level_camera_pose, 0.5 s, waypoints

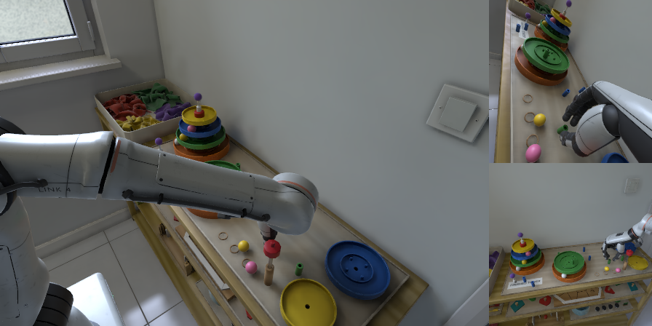R 74 596 469, 1 100 0, 10 0 99, 20, tips 22 46 176, 34 87 178, 8 88 178, -14 58 93, -30 56 84. Base. Camera 663, 1 61 79, 100 -2 0
R519649367501600500510500599020t500500500i500500500m500500500r500500500l500500500 B500500500

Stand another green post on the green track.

R519655368501600500510500599021t500499500
